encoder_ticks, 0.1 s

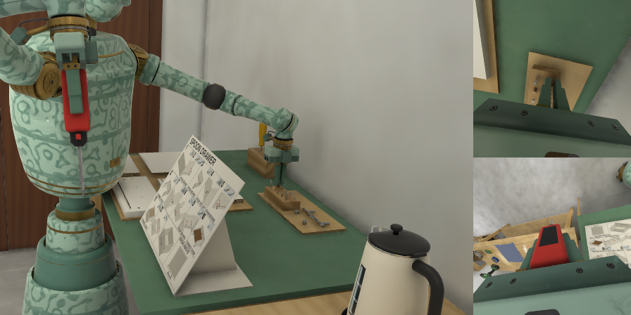R joints -2 120 15 77 142 -104 -7, 441 -590 447, 23 -18 -96, -54 79 -28, 42. L joints 71 32 -67 54 99 -102 1, 597 322 64, 0 1 -100, 76 65 0, 6. Torso joints 343. Base. Camera 1001 -1363 644, -30 91 -28, 94 34 7
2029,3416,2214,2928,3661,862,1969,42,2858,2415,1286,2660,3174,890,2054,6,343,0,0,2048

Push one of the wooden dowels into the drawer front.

2030,3416,2214,2929,3662,861,1970,32,2878,2437,1287,2715,3211,836,2108,0,343,0,0,2048
